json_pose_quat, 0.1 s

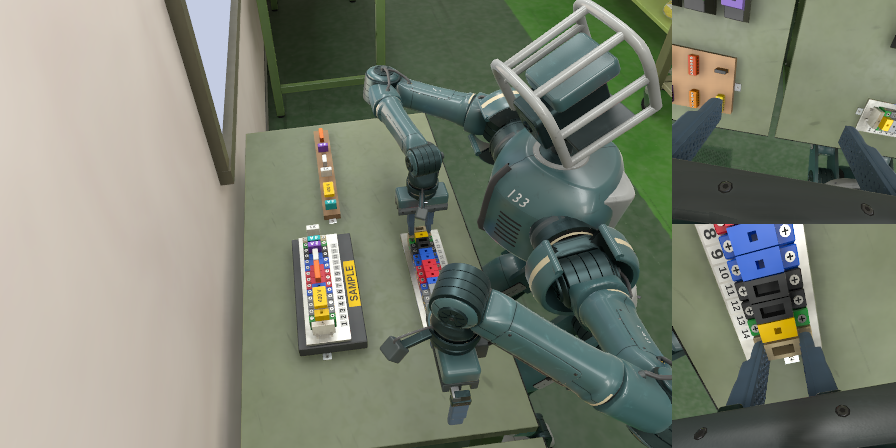R 270 -91 60, 0 1 -100, 100 2 0, 29. L 337 401 279, 0 -1 -100, -1 -100 1, 110. Base. Camera 481 772 1028, -1 -68 -73, -99 9 -7
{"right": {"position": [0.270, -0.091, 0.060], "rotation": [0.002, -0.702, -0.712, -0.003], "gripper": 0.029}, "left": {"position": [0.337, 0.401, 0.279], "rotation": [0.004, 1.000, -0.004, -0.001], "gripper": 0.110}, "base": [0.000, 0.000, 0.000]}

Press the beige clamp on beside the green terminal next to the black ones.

{"right": {"position": [0.270, -0.091, 0.046], "rotation": [0.002, -0.702, -0.713, -0.002], "gripper": 0.019}, "left": {"position": [0.338, 0.401, 0.279]}}
